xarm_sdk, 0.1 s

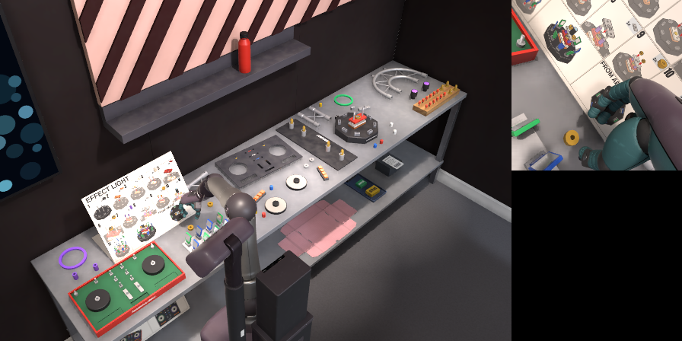R 545 -104 100, 1 1 -100, 89 46 2, 37, tips 14 21 125, 24 72 126, 6 72 126, -10 40 66, -22 39 60. Base. Camera -670 619 1588, 56 -50 -67, -67 -74 -1
arm.set_servo_cartesian([545.4, -103.5, 100.2, 179.1, -0.4, 117.5])
arm.set_gripper_position(324)
arm.move_thumb(14.5, 20.7, 124.6)
arm.move_index(23.6, 72.2, 125.6)
arm.move_middle(6.1, 72.3, 125.9)
arm.move_ring(-9.9, 40.2, 65.8)
arm.move_little(-21.6, 38.7, 59.9)
base.move(0.0, 0.0, 0.0)

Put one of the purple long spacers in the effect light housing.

arm.set_servo_cartesian([545.7, -103.5, 100.1, 179.1, -0.5, 117.5])
arm.set_gripper_position(323)
arm.move_thumb(14.6, 20.8, 124.6)
arm.move_index(23.4, 73.0, 125.6)
arm.move_middle(6.1, 73.2, 126.0)
arm.move_ring(-10.0, 40.2, 65.5)
arm.move_little(-21.2, 39.2, 59.5)
base.move(0.8, 44.3, 0.0)
